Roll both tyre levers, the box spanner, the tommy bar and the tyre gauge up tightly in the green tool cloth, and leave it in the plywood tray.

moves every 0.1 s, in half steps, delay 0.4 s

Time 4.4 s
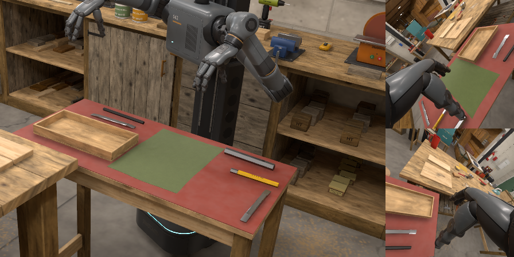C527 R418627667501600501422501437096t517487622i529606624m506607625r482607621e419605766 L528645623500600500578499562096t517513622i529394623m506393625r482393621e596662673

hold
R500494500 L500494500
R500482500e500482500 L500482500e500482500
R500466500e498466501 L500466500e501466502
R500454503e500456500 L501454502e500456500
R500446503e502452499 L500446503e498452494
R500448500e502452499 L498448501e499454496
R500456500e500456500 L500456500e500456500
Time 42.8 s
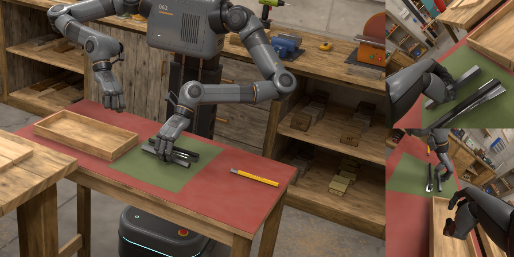C527 R448678626500600500551500414011t517527608i526565609m506544574r487540567e384628720 L496699593499600500551500586019t517473624i525438625m506437625r486438621e593650649

hold
L502498499
hold
L503498500
hold
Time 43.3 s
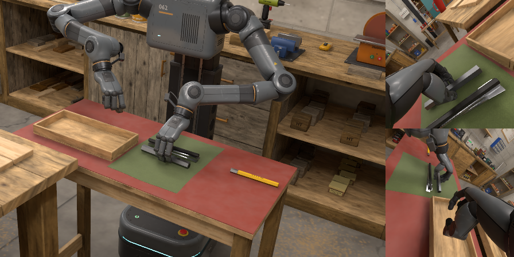C527 R448678626500600500551500414011t517527608i526565609m506544574r487540567e384628720 L495700593499600500551500586019t517473624i525438625m506437625r486438621e593651649

hold
L497494500514498491500t500487497i500507498
L496490498527496483500t500495499i500503499m500502499r500501500
L496488495536496478500t500501500i500499500m500499500r500499500
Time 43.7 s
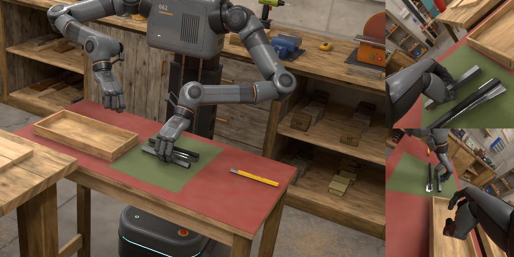C527 R448678626500600500551500414011t517527608i526565609m506544574r487540567e384628720 L496700593499600500551500586019t517473624i525438625m506437625r486438621e593651649

L496488495538498476500t500501500
L497486500539500478500t500501500i500498500m500498500r500498500
L502490509537500479500t500504500i501494500m500494500r499493500
L510494518523500486500t500509500i501489500m500489500r499488500
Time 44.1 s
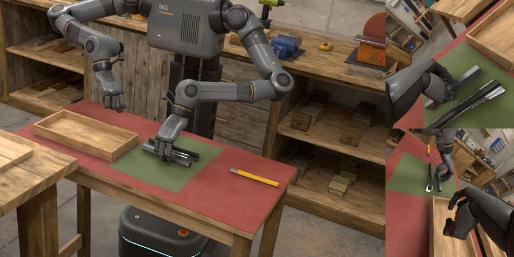C527 R448678626500600500551500414011t517527608i526565609m506544574r487540567e384628720 L496699593507599514549485586020t516474624i525437625m506437625r486438621e589649645

L515498527509500495500t500510500i501487500m500487500
L517500527i501491500m500490500r499490500
L516500526i501495500m500495500e522496508
L511500519i500497500
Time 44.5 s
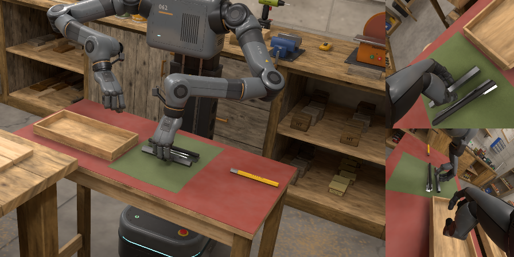C527 R448678626500600500551500414011t517527608i526565609m506544574r487540567e384628720 L496696595522589540544455578027t516476624i525433625m506433625r486434621e579646635

L508500516r500499500
hold
hold
L501500502i500501500
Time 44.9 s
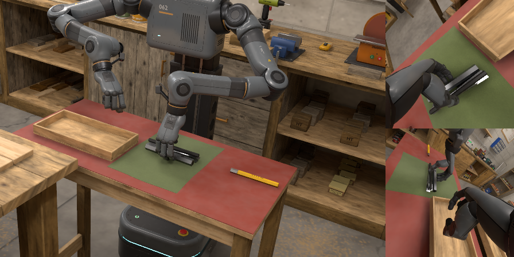C527 R448678626500600500551500414011t517527608i526565609m506544574r487540567e384628720 L500696600523588541543453577047t516485624i526422625m506421625r485422621e582646637

Lm500502499
L501498502
L501480502i500502500
L504460499
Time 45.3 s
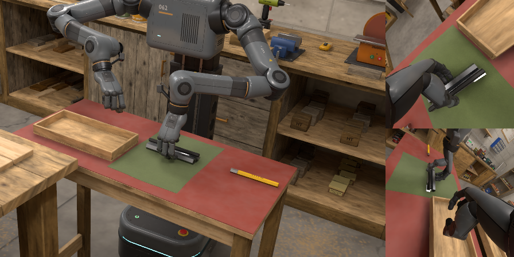C527 R448678626500600500551500414011t517527608i526565609m506544574r487540567e384628720 L500696602523588541543453577048t516485624i527420625m506421625r485422621e584645637

L521440491m500501500
L543434483t501499500
L568456472
L583486465
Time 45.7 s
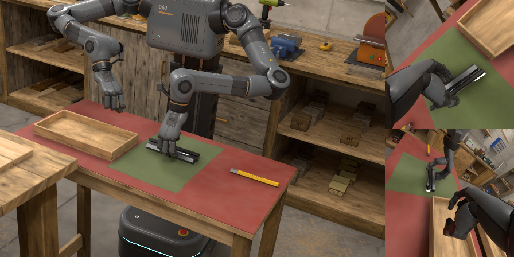C527 R448678626500600500551500414011t517527608i526565609m506544574r487540567e384628720 L501693602523588541543453577047t516485624i526422625m506422624r485422621e584645637

L574498470
R500500500 L550500479m500499500
L522500489
hold
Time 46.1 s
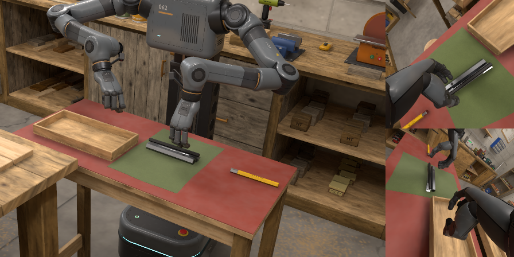C527 R448678626500600500551500414011t517527608i526565609m506544574r487540567e384628720 L512682597523588541543453577046t517485624i526422625m506423624r485422621e590639637

L500500500499500498500
L500500500
hold
hold
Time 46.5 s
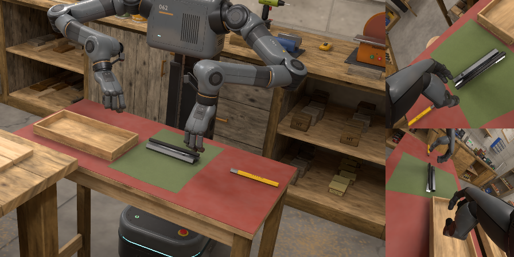C527 R448678626500600500551500414011t517527608i526565609m506544574r487540567e384628720 L521682593523588541543453577046t517485624i526422625m506422624r485422621e597636641

Lt499503500i500496501m500505499r500501500
Lt499511501i501487502m500517489r501514494
Lt500521500i502481501m500530472r502533476
Lt500524498i502478498m500528457r502535458
Lt501518497m500516463r501522455
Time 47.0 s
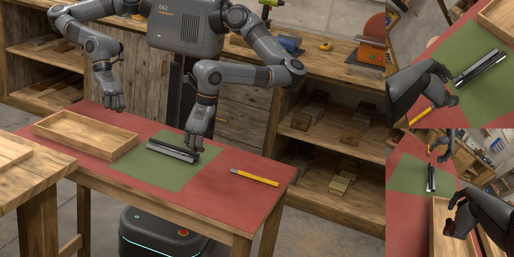C527 R448678626500600500551500414011t517527608i526565609m506544574r487540567e384628720 L521682593523588541543453577046t517485624i526422625m506422624r485422621e597636640

Li501492498m500505482r500506473
Lm500501494r500501489
Lm500500497r500500495
L502500499t500498501i500502501
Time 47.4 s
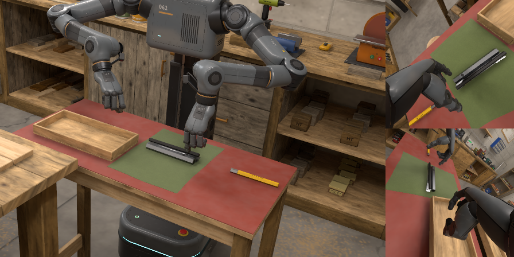C527 R448678626500600500551500414011t517527608i526565609m506544574r487540567e384628720 L521682593523588541543453577057t516500625i528406626m506446605r487446607e597636640

L516502494496496501500t500492501i499508501
L535504486488492505500t500489502i499511501
L563506479481486508500t500489501i499512500
L585508468474482509500t500489497i499511494
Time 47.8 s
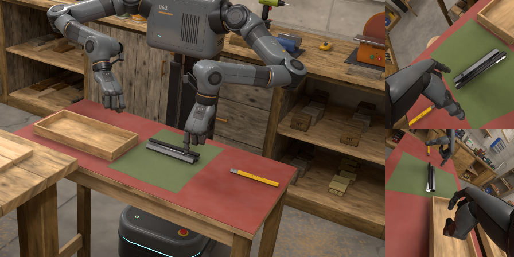C527 R448678626500600500551500414011t517527608i526565609m506544574r487540567e384628720 L521682593523588541543453577071t517513622i529395624m506456577r487460570e597636640

L597512463469478510500t500489492i499512489
L601514462468476511500t500488486i499512485
L599514462466478513500t500489486i499511489
L596514462468478511500t500489491i499510494e540486573
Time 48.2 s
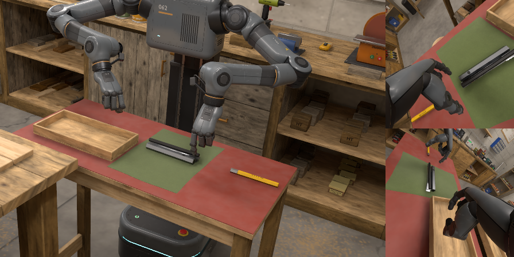C527 R448679626500600500551500414011t517527608i526565609m506544574r487540567e384628720 L528683590518592535539461583055t517503624i528406625m506456575r487460567e604634646

L593524464475482508500t500489496i499509498
L582534468484488506500t500494499i500505500
L558534475491494502500i500503500
L534528485
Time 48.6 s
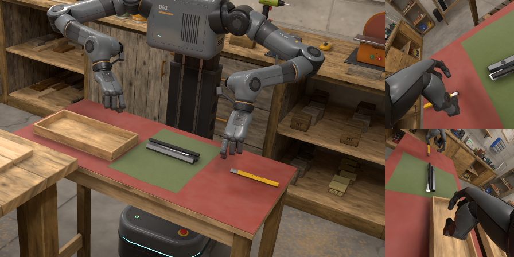C527 R448678626500600500551500414011t517527608i526565609m506544574r487540567e384628720 L549686581505599514527485595031t518487611i527423610m506456575r487460567e617629662

L513516494t500499500
Lt500502500
L500498500t500499499i500503499m500500499r500500499
Lt500499500i500501500m500501500
